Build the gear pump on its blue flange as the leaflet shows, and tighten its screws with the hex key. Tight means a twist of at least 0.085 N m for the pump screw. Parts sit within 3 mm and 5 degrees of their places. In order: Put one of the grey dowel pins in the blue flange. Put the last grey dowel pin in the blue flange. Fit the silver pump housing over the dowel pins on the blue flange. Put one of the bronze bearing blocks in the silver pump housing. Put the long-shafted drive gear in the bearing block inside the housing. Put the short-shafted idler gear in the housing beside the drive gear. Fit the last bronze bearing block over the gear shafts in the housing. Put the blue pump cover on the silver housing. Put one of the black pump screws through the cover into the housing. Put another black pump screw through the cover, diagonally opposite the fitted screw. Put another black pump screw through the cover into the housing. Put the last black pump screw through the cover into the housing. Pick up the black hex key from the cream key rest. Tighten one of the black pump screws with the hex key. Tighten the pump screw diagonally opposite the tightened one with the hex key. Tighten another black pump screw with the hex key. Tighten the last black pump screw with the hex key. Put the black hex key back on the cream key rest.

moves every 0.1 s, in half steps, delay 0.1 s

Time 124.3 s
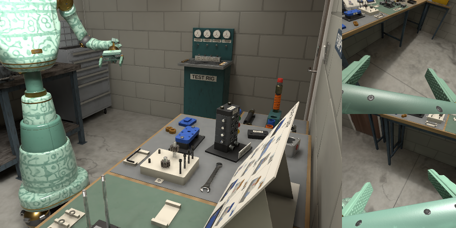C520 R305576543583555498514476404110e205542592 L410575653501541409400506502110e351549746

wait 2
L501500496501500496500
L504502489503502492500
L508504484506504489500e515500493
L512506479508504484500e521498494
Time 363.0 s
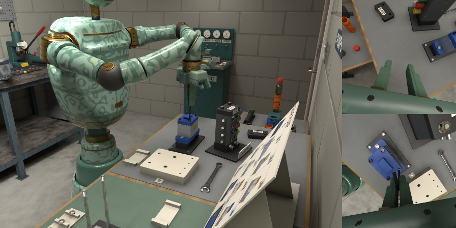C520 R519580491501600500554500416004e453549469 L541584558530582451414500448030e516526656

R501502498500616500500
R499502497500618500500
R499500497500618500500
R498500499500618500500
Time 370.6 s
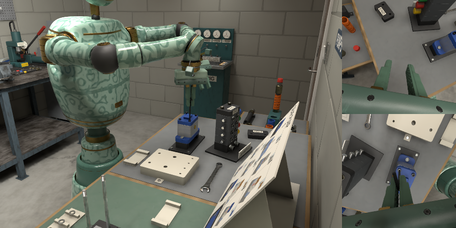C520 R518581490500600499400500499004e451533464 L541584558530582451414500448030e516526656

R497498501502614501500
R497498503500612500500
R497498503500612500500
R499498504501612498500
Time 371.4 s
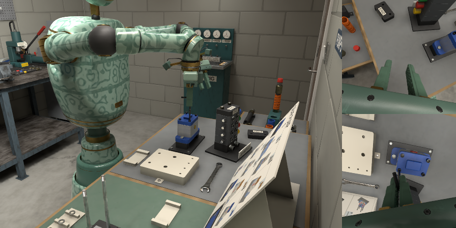C520 R517581491499600500523500597004e450519465 L541584558530582451414500448030e516526656

R501498503501582498500
R501498503500564500500
R499498502500548500500
R499498502501526498500
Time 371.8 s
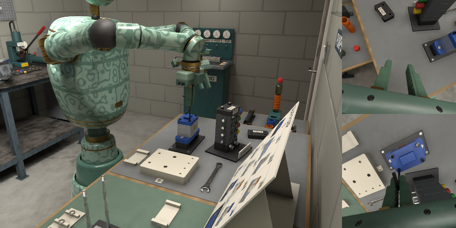C520 R517581491499600500564500577004e451516466 L541584558530582451414500448030e516526656

hold
R500498500500502500500
hold
hold
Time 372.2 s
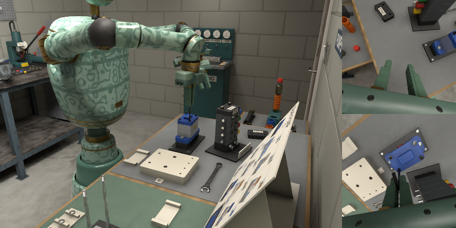C520 R517581491499600501569500572004e450515466 L541584558530582451414500448030e516526656

R500494500500496500500
R500488500500488500500
R497482501501478498500
R497480501499462497500
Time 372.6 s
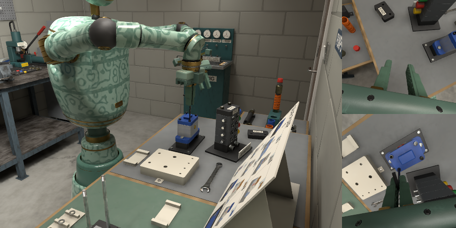C520 R518579491499600501565500576004e451515467 L541584558530582451414500448030e516526656

R496488505498432499500e499504497
R496496511499402502500
R497500514500390500500
R497500514500388500500
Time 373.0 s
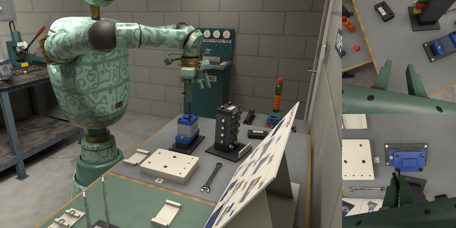C520 R517577493500600500501500600004e450518465 L541584558530582451414500448030e516526656

R495498513500388500500
R497498516500386500500
R497500516498388499500
R497500516498388499500
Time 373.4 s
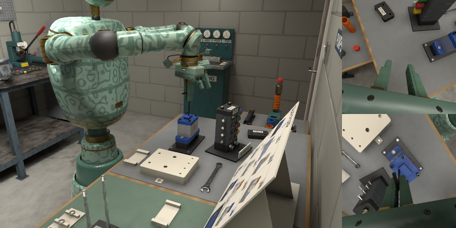C520 R517577496500600500432500574004e451523465 L541584558530582451414500448030e516526656

R499498515500388500500
R499498516500388500500
R499498516500388500500
R499500516500386500500
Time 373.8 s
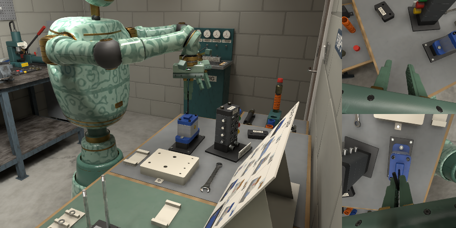C520 R516577499500600499400500498004e453530466 L541584558530582451414500448030e516526656

R498500518500386500500
R498498518498388499500
R498498518498388499500
R498498518500388500500
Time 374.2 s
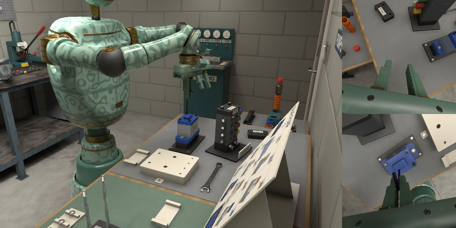C520 R516577503501600499436500423004e454537468 L541584558530582451414500448030e516526656

R497500520500388500500
R495500520500388500500
R495498520500386500500
R497498516500396500500e504516512
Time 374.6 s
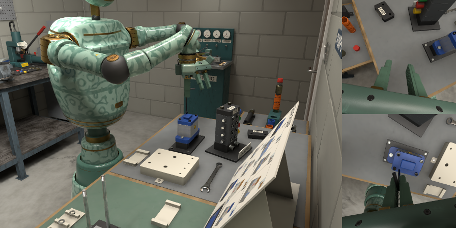C520 R516577507501600500517500401004e456543472 L541584558530582451414500448030e516526656

R496500511500436500500e502502505
R499500504500478500500e500496500
R498498499
R498498499
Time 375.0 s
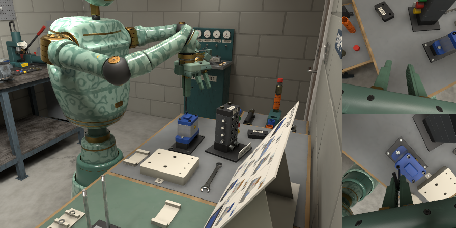C520 R516577509501600500554500416004e457545473 L541584558530582451414500448030e516526656

R499500502500500500500
R502502505500494500500
R506506508502490501500
R504508506500492500500
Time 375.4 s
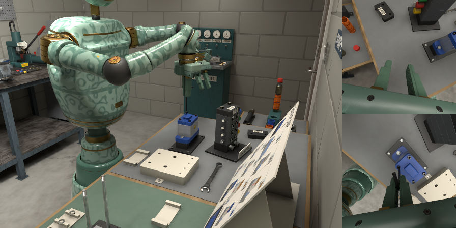C520 R516578510500600501557500418004e457545474 L541584558530582451414500448030e516526656

R501506503
R500504500
R498504499
R498504499
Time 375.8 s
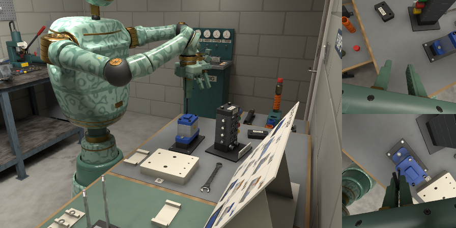C520 R517579510501600500558500419004e457546475 L541584558530582451414500448030e516526656

R500504500500508500500
R500504500500546500500
R501500498500586500500
R499500497500606500500
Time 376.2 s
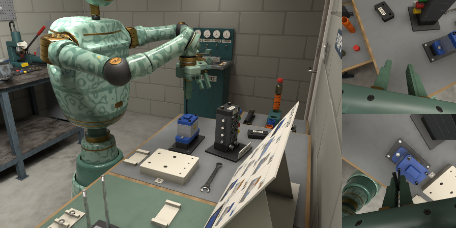C520 R517580510501600500528500404004e457544473 L541584558530582451414500448030e516526656

R499500497500610500500
R499500497500610500500
R499500497499608502500e498472493
R499500497499608502500
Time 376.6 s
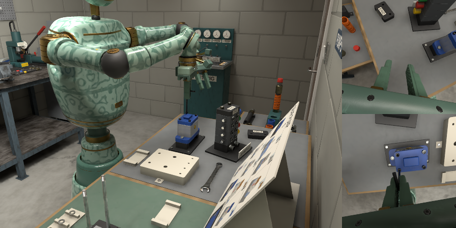C520 R517580510501600500457501410004e456539471 L541584558530582451414500448030e516526656

R497500497500608500500
R496500499500608500500
R496498499499610502500
R498498499499610502500
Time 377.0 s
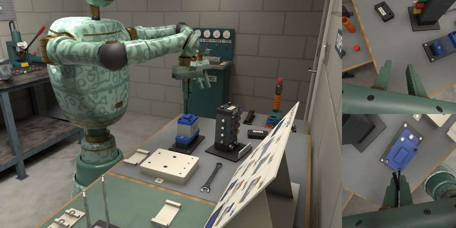C520 R516580509501600500405501470004e456532470 L541584558530582451414500448030e516526656

R497498501499610502500
R497498501500610500500
R497498501500608500500
R497498501500608500500
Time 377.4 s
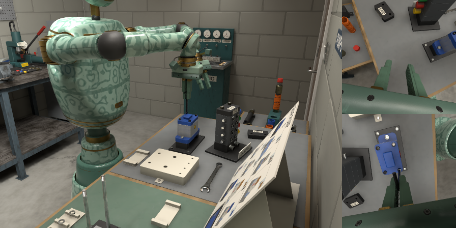C520 R516580509500600500414500550004e455524470 L541584558530582451414500448030e516526656

R497498501500610500500
R499498504500608500500
R499498504500608500500
R499498502500610500500
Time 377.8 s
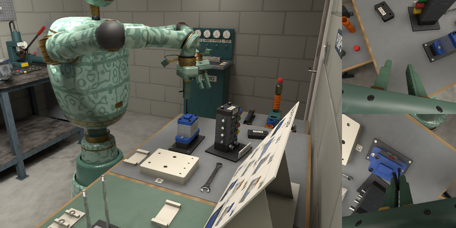C520 R515580510500600500479500598004e455517471 L541584558530582451414500448030e516526656

R499498502500610500500
R501498503500608500500
R501498503500610500500
R501498503500610500500
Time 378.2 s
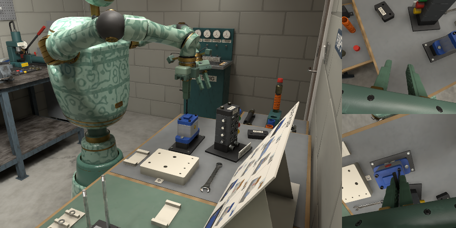C520 R516580510499600501558500581004e455510474 L541584558530582451414500448030e516526656

R502498501500600500500e499482510
R502494501500556500500
R500490500501510498500
R498488499499480497500
